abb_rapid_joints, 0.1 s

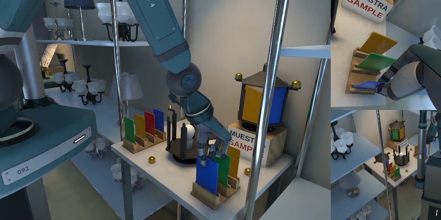R joints -34 25 128 -1 0, 424 260 122, -14 -10 -99, 82 55 -17, 0, tips 15 36 125, 17 52 126, 6 44 70. Torso joints 651. Base. Camera 502 -223 427, -36 88 -32, 93 38 0
MoveAbsJ [-33.6,25.1,128.2,-0.5,-0.2], vmax, fine, tool0;
g_MoveTo 0.0;
Set_thumb [14.5,35.9,124.6];
Set_index [16.6,51.5,125.5];
Set_middle [6.4,43.7,70.1];
Set_torso [651.4];
Set_base [0.0,0.0,0.0];

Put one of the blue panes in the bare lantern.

MoveAbsJ [-33.6,24.2,128.2,0.4,-0.1], vmax, fine, tool0;
Set_thumb [16.5,45.9,122.1];
Set_index [17.6,49.0,124.0];
Set_middle [6.4,43.7,67.7];
